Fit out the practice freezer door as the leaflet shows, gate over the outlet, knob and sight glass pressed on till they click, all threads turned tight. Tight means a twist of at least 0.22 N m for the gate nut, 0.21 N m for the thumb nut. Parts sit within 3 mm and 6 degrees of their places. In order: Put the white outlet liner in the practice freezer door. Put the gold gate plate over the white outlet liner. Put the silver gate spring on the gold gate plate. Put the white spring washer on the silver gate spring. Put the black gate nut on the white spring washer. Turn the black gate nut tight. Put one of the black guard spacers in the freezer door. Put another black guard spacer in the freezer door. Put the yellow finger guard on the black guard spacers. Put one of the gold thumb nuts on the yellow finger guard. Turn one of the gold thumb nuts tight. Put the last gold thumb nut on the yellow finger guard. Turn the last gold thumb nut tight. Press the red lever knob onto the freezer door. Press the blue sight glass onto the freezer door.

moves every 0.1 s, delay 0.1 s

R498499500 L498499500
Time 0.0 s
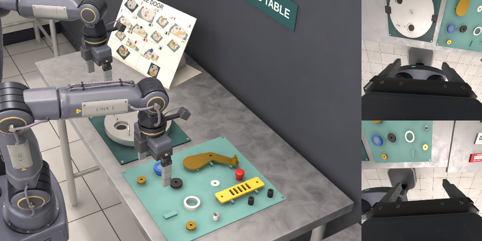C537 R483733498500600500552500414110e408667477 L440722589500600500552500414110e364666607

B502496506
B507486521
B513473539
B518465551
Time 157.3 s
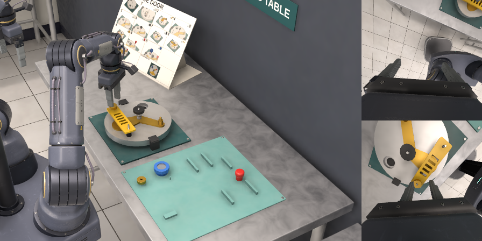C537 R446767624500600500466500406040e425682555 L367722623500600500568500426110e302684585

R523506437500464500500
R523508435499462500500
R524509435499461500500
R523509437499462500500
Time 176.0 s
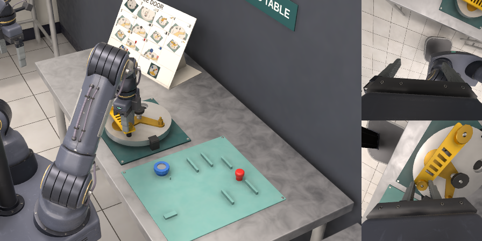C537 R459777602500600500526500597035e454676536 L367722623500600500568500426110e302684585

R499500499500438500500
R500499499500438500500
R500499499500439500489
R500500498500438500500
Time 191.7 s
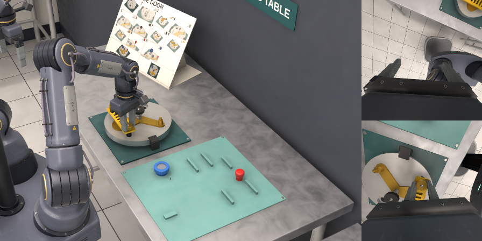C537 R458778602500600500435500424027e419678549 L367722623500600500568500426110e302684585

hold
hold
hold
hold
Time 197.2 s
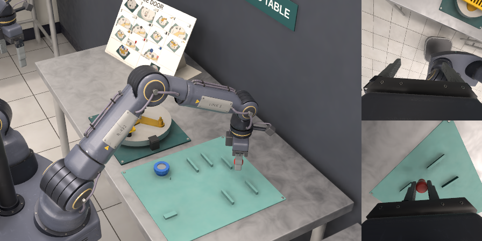C537 R546782560500600500488500401028e479693537 L367722622500600500568500426110e301684585

R461483534500498500500
R456489538e470487514
R454492539500498500500e470490515
R453493540e471492514
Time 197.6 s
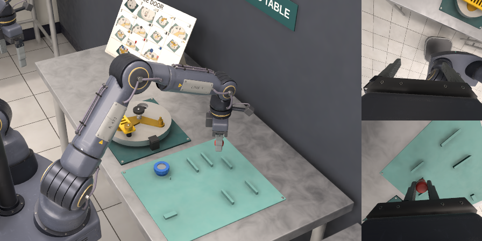C537 R530775575500600500490500400028e468686541 L367722622500600500568500426110e302684585

R455492539500498500500e474494512
R453492540e474496513
R454492539501498501500e475498513
R455493539
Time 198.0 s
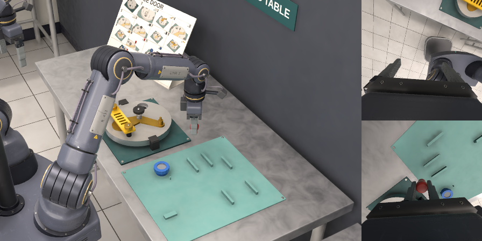C537 R511772592500600499493499400028e456683547 L367722623500600500568500426110e302684585

R454493540500498500500
R455493539
R460498534500499500500
R467503528
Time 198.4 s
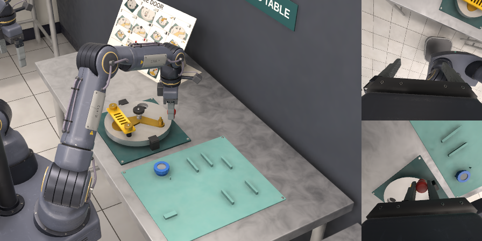C537 R493769610500600499495499400028e445684553 L367722623500600500568500426110e302684585

R480508517
R491509507
R498506501
hold
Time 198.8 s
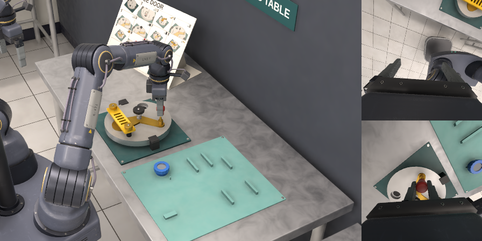C537 R486773617500600500496500400028e441687558 L367722623500600500568500426110e302684585

hold
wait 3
R501499497
hold
R501500498
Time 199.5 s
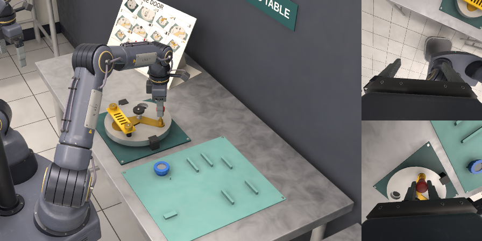C537 R486773616500600500496500400028e442687558 L367722623500600500568500426110e302684585

hold
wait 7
R499501499
R499503499
R499505499
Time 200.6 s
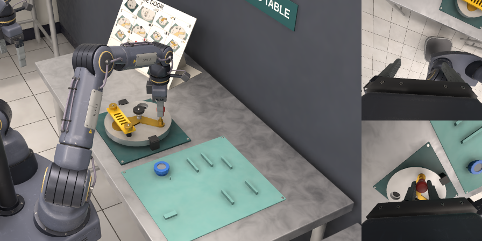C537 R486774616500600500496500400028e442687558 L367722623500600500568500426110e302684585

R500505498
R500505498
R500505499
hold
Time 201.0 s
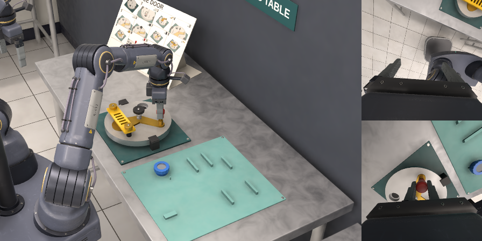C537 R485776616500600500496500400028e442687558 L367722623500600500568500426110e302684585

hold
hold
R500502498
R500505498
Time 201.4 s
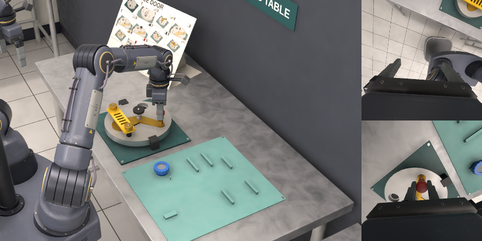C537 R485777616500600500496500400028e442688559 L367722623500600500568500426110e302684585

R500507499
R500507499
R500509498
R500511498
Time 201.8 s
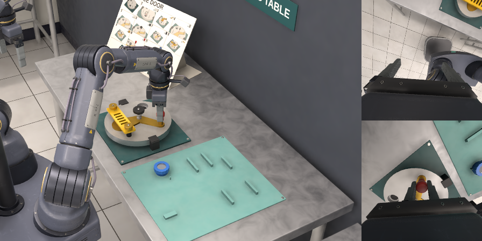C537 R486778616500600500496500400028e442688559 L367722622500600500568500426110e302684585

hold
R500512498
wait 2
R500515498
R500518498
R500519498
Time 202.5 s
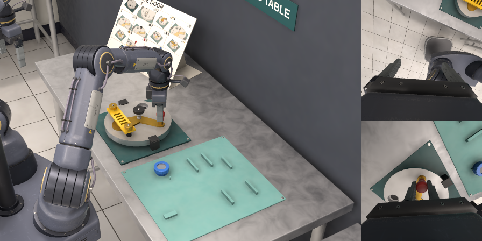C537 R485779616501600500496500400028e442688559 L366722622500600500568500426110e302684585

R500518498
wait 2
R500513498
R500507498
R500502498
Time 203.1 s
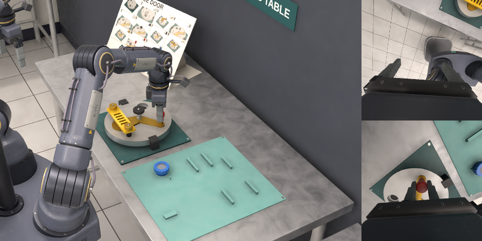C537 R485779616500600500496500400028e442689559 L367722622500600500568500426110e302684585

R500498498
R500496498
hold
hold
R500499498
